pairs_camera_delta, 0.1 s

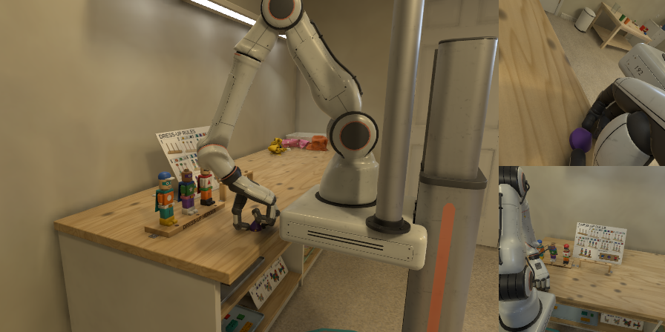R 21 203 1019, 0 98 22, 97 -5 23, 19, tips 24 37 154, 24 94 156, 9 61 106, -14 57 94, -30 55 85. Base. Camera 415, 0 -98 -21

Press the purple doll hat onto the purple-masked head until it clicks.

position x=-1 y=+2 z=+0 rotation rx=+0.0 ry=-0.2 rz=+0.0 grip=-4 thumb thumb_x=+0 thumb_y=+4 thumb_z=-1 index index_x=+0 index_y=-2 index_z=-2 middle middle_x=+0 middle_y=-1 middle_z=-4 ring ring_x=+0 ring_y=+1 ring_z=-4 little little_x=+1 little_y=+0 little_z=-4 | base forward=+0 left=+0 turn_left=+0.0
